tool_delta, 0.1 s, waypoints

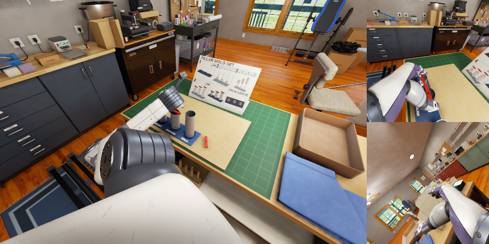R 550 309 -271, 21 -3 98, 96 -18 -21, 96, tips 15 -12 123, 21 106 124, 4 106 125, -13 107 122, -28 104 102. L -48 422 583, 37 77 52, 81 1 -59, 58, tips 15 3 124, 15 -96 126, 6 -44 74, -10 -40 66, -22 -39 59. Base. Head 65 44. Camera 626, 0 69 72, 100 0 0

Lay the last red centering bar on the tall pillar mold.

R500500500 L500500501499500499499t500500500i500499500m500500500r500500498l500500500 B500501500 E498500
